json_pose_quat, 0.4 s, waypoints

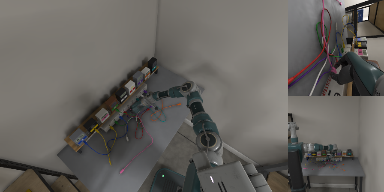R 565 -402 45, 63 -14 -76, 21 98 -1, 5, tips 17 33 124, 15 62 125, 7 45 63, -10 43 56, -22 42 51. Base. Camera 255 88 1119, 21 -51 -83, -92 -39 0
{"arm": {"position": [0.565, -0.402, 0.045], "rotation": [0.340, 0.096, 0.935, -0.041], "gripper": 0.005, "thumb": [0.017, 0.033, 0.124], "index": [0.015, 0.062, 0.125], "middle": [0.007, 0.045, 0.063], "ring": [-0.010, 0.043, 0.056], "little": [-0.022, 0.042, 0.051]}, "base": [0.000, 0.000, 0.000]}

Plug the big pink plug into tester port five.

{"arm": {"position": [0.574, -0.406, 0.039], "rotation": [0.327, 0.088, 0.940, -0.042], "gripper": 0.000, "thumb": [0.016, 0.041, 0.122], "index": [0.016, 0.055, 0.123]}}
